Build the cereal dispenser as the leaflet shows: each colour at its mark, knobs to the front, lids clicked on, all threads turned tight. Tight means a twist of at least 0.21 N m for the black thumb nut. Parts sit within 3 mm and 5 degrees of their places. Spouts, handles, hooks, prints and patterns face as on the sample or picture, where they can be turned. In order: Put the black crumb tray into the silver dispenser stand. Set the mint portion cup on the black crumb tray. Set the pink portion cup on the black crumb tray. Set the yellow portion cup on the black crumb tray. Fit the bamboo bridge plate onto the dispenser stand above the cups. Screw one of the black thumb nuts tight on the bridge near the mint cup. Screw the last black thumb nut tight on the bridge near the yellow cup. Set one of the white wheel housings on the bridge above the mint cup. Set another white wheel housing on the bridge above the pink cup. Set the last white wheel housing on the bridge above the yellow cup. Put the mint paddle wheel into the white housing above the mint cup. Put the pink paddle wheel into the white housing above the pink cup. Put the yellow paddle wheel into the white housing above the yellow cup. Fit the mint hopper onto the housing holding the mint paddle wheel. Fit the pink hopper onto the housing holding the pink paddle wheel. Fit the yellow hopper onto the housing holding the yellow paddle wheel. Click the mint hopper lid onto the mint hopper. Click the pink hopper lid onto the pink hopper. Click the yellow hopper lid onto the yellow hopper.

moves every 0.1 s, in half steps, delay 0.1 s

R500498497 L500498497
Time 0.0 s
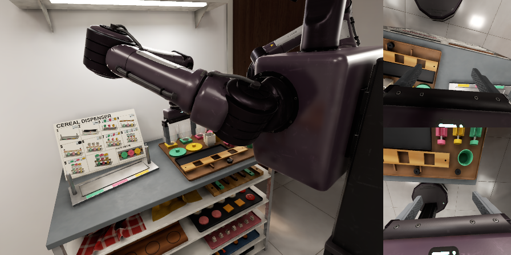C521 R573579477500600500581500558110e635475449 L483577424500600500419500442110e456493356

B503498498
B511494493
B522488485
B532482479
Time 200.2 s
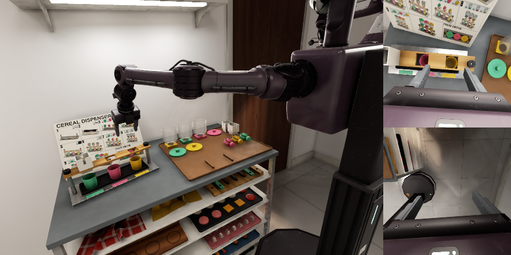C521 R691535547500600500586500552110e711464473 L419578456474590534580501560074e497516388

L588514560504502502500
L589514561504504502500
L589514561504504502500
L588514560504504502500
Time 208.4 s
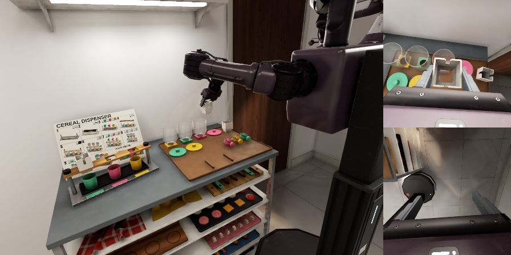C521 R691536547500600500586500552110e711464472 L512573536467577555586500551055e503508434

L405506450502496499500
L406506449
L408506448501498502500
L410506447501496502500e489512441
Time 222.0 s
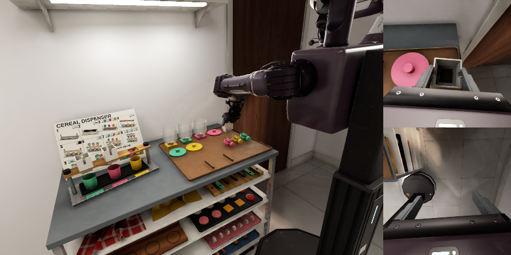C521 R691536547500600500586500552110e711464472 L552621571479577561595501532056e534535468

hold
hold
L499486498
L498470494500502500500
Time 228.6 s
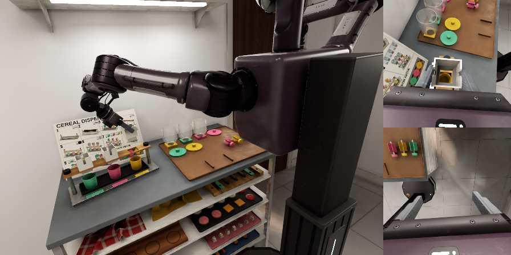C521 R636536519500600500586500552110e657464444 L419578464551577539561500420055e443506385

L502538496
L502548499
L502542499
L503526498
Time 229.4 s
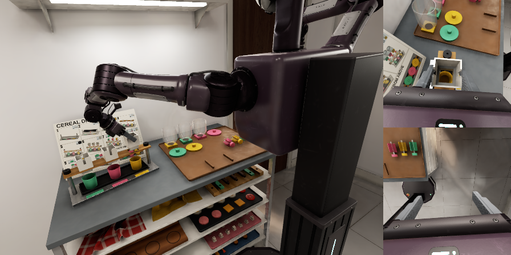C521 R636536518500600500586500552110e657464444 L419590464551577539561500420055e442512385

L502498499
L502500499
L500504497
L500506497
L502508499
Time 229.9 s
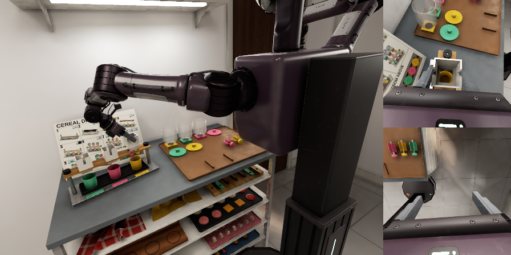C521 R636536519500600500586500552110e657464444 L419590464551577539561500420055e442512386

L502508499
L502510499
L502510499
L502510499
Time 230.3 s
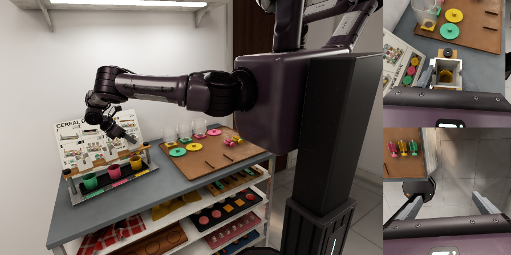C521 R636536519500600500586500552110e657464444 L419593464551577539561500420056e442514386

L503508498
L503508498
L503510498
L503510498
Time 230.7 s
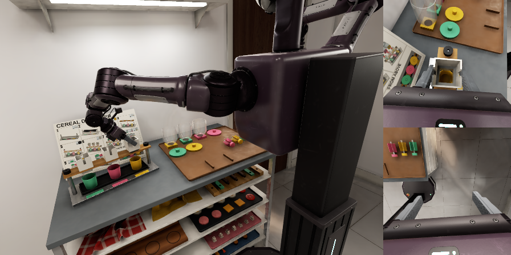C521 R636536519500600500586500552110e657464444 L419595464551577539561500420055e442515386

L502508499
L502506499
L503504498
L503498498
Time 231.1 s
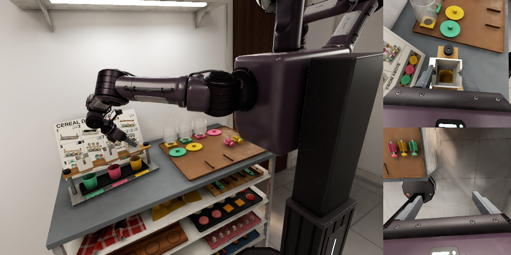C521 R636536518500600500586500552110e657464444 L419597464551576539561500420055e442516387

hold
hold
hold
hold
hold
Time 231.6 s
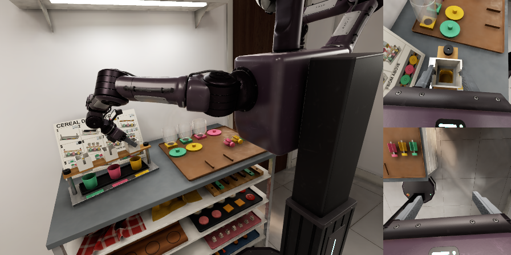C521 R636536519500600500586500552110e657464444 L419597464551577539561500420055e442516387

hold
L502498496500502500512
hold
hold
hold
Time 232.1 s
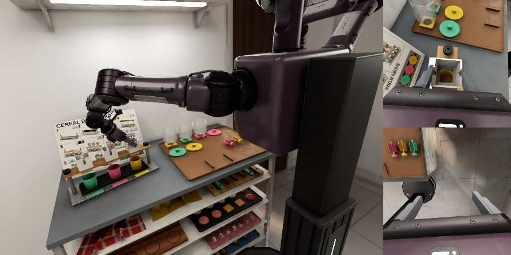C521 R636536519500600500586500552110e657464444 L419597464551577539560500420056e442515387

hold
hold
L502496499
L502484499
L504470499
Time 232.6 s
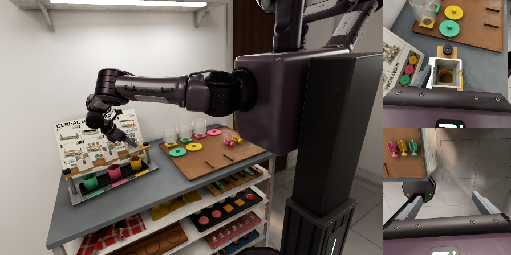C521 R636536518500600500586500552110e657464444 L419597464552577539560500420067e442515387

L506454498500498500500
L513444501500496500473
L536452509500494500500
L563470516500490500500
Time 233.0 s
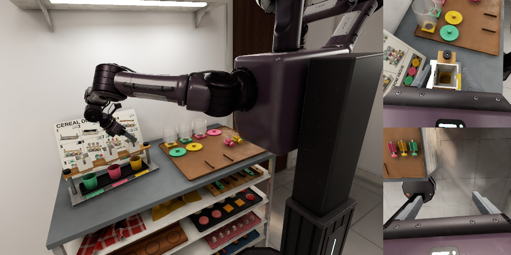C521 R636536519500600500586500552110e657464444 L420588464551577539561500421067e442511384

L585488522500486500500
L596500527500482500500
L600510529500480500500
L601514530500478500500
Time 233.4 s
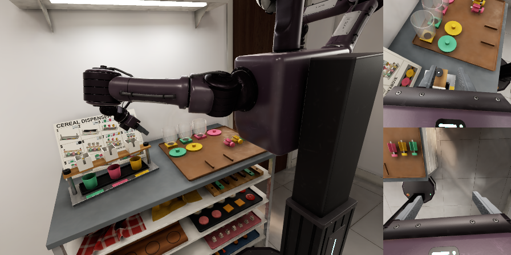C521 R636536518500600500586500552110e657464444 L437585469546577544569500428040e441514371

L603516529502476499500
L602516528502476499500
L599516527500476500500e499502508
L599516527500476500500
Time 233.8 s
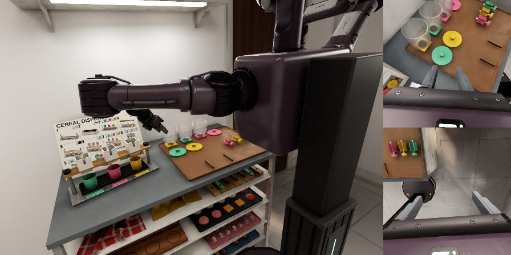C521 R636536519500600500586500552110e657464444 L459588476538577551581500441040e441518365

L599516527503474500500
L598518526502474499500
L598518526500474500500
L597516528500472500500e503492582
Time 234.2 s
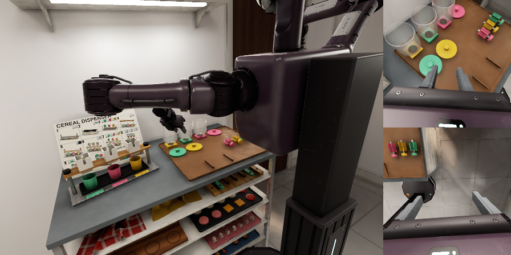C521 R636536519500600500586500552110e657464444 L480592482527577558590500457040e440519372

L597516528500472500500
L596516527501472502500
L595518525501474502500
L596518524500474500500
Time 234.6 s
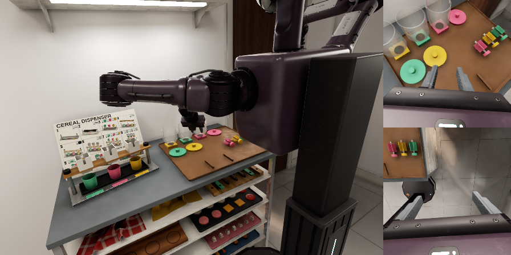C521 R636536519500600500586500552110e657464444 L502596489514577562597501477040e443518393

L596516527500474500500
L596516527500474500500e582514631
L596516524502474499500e595518621
L598516523502476499500e607524607
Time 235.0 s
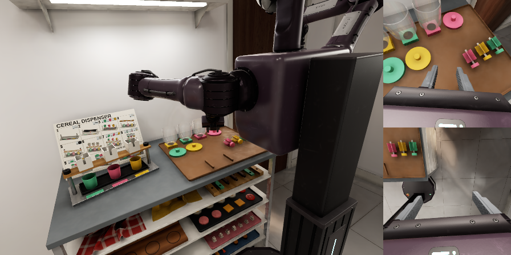C521 R636536519500600500586500552110e657464444 L523600495502577564600501497040e456521421

L599516524500478500500
L598518523500478500500
L598518523500480500500
L595520522502482499500
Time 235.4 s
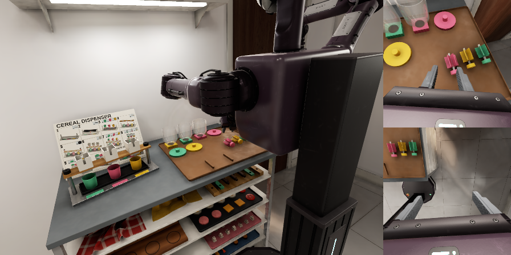C521 R637536519500600500586500552110e657464444 L545605501491577563599500514040e482527442

L587528518503484500500
L573534516501488502500
L547532510
L521524502
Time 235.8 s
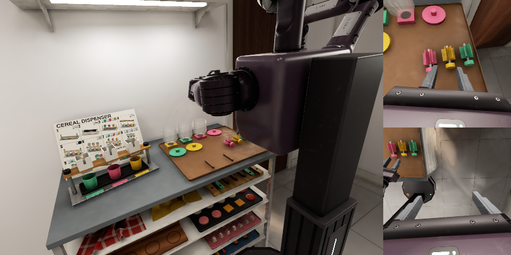C521 R637536519500600500586500552110e657464444 L564611506483577562597501526040e507534448

L504514499
hold
hold
hold
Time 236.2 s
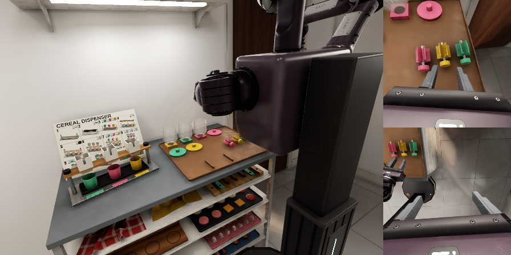C521 R636536519500600500586500552110e656464444 L567615507482576562596501526040e510536448

hold
hold
hold
L496498495
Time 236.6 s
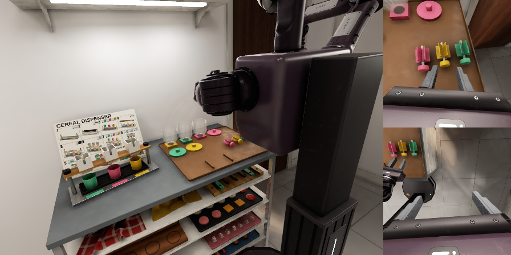C521 R637536519500600500586500552110e656464444 L567615507483576562597501526040e510536448

hold
hold
hold
Le496512498
Le490534493
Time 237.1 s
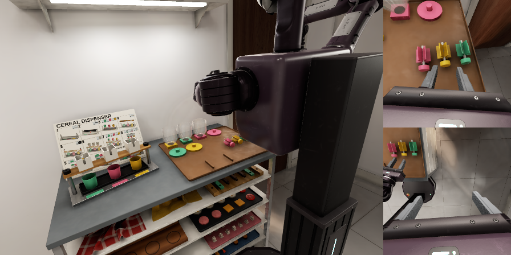C521 R637536519500600500586500552110e656464444 L567615506483576562597501526040e510536448

Le486550488
L499498496e488556484
Le492556481
Le493552480
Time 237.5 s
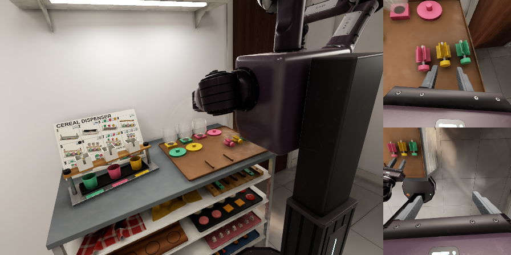C521 R637536519500600500586500552110e657464444 L567615506483577562597501526040e507546446

hold
L499498498
hold
hold
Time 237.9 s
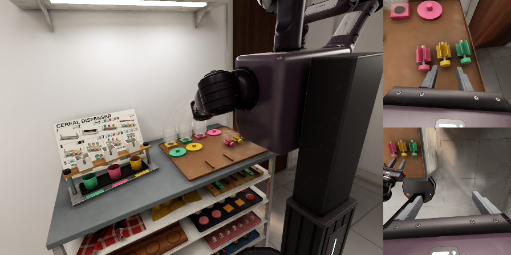C521 R637536519500600500586500552110e657464444 L567615506483577562596501526040e506553443

hold
B499495504
B499485511
B498473520
B497463527
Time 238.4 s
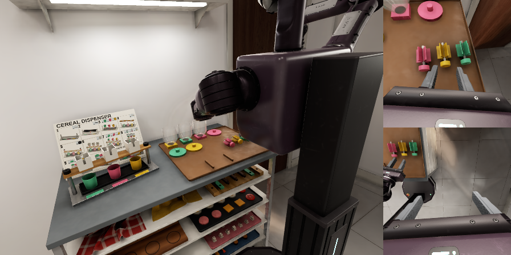C521 R636535520500600500585500553110e658464447 L567614507482576562596500528040e508553443

B497456532
B497452535
B497452535
B497455533
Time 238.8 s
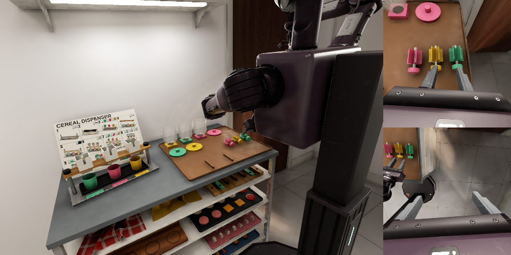C521 R641536534500600500580500561110e669464462 L573615514476576560593501536040e520552445

B497462529
B498470523
B498481515
B499492506
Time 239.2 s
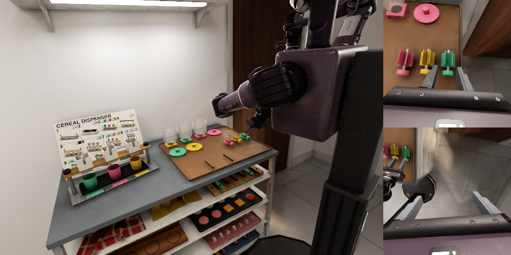C521 R644536547500600500574500568110e677463477 L577615521471577557589501545040e530553446

hold
hold
hold
hold
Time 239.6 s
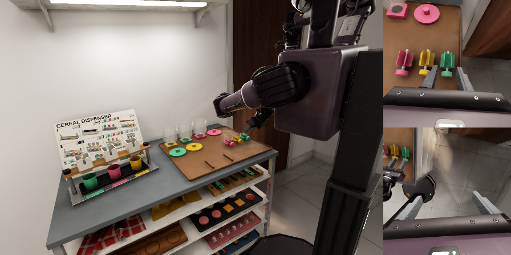C521 R643535547500600500573500568110e678463479 L577614521470576557589500546040e531553447

hold
hold
hold
hold
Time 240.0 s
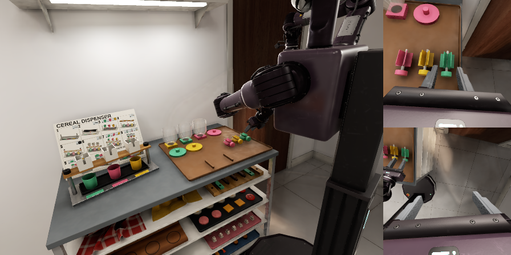C521 R644536548500600500573500568110e678464479 L578615521470577557589501546040e532553447

hold
L500506497
L502516499
L502518499502500499500
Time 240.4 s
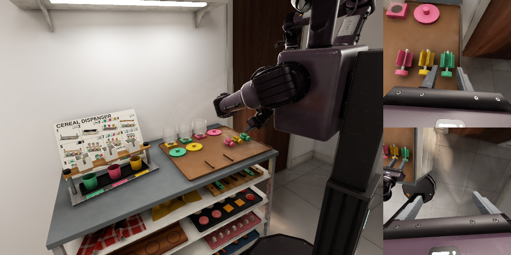C521 R643536547500600500573500568110e678464479 L578615521470576557589501546040e532553447

L500516497
hold
hold
L500498497
